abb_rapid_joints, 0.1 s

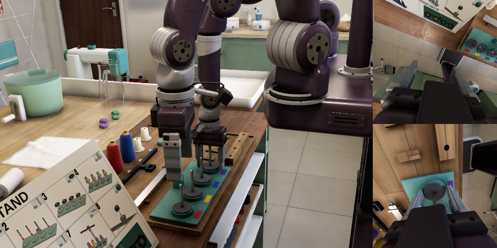R joints -31 47 46 85 0 3 120, 332 -26 46, -1 0 -100, -100 -1 1, 60. L joints 51 9 27 120 1 25 -41, 244 412 283, 0 -1 -100, 18 -98 1, 86. Torso joints 909. Base. Camera -40 1059 650, 35 -86 -38, -93 -36 -4
T_ROB_R: MoveAbsJ [-30.8,46.6,46.3,84.9,0.0,2.5,120.3], vmax, fine, tool0;
T_ROB_R: g_MoveTo 59.6;
T_ROB_L: MoveAbsJ [50.7,8.8,26.5,119.9,0.7,25.0,-41.0], vmax, fine, tool0;
T_ROB_L: g_MoveTo 85.8;
Set_torso [909.3];
Set_base [0.0,0.0,0.0];

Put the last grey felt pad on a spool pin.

T_ROB_R: MoveAbsJ [-30.5,46.6,46.2,84.9,-0.2,2.6,120.3], vmax, fine, tool0;
T_ROB_R: g_MoveTo 61.8;
T_ROB_L: MoveAbsJ [48.8,6.8,25.3,120.5,0.6,27.3,-39.4], vmax, fine, tool0;
T_ROB_L: g_MoveTo 45.8;
Set_base [-0.1,0.0,0.0];
